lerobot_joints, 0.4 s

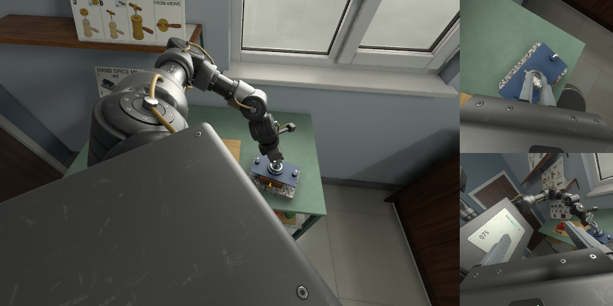R joints 49 37 -16 126 -63 42 -78, 362 -102 602, -37 93 -7, 88 32 -36, 110. L joints 59 63 -92 110 -38 -29 -83, 481 356 165, 39 -17 -91, -39 -92 0, 13. Torso joints 937. Head 60 54. Camera 88 63 823, 30 51 -81, 86 -51 0
{"right_j1.pos": 49.3, "right_j2.pos": 36.6, "right_j3.pos": -16.3, "right_j4.pos": 125.6, "right_j5.pos": -62.9, "right_j6.pos": 42.0, "right_j7.pos": -77.7, "right_grip.pos": 100, "left_j1.pos": 59.0, "left_j2.pos": 62.9, "left_j3.pos": -92.3, "left_j4.pos": 110.0, "left_j5.pos": -38.3, "left_j6.pos": -28.8, "left_j7.pos": -82.6, "left_grip.pos": 12, "t1.pos": 937.0, "pan.pos": 59.5, "tilt.pos": 53.9}

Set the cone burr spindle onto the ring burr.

{"right_j1.pos": 49.3, "right_j2.pos": 36.6, "right_j3.pos": -16.3, "right_j4.pos": 125.5, "right_j5.pos": -62.9, "right_j6.pos": 42.0, "right_j7.pos": -77.7, "right_grip.pos": 100, "left_j1.pos": 58.0, "left_j2.pos": 62.5, "left_j3.pos": -92.5, "left_j4.pos": 109.1, "left_j5.pos": -36.9, "left_j6.pos": -28.9, "left_j7.pos": -83.7, "left_grip.pos": 0, "t1.pos": 937.1, "pan.pos": 59.5, "tilt.pos": 53.9}
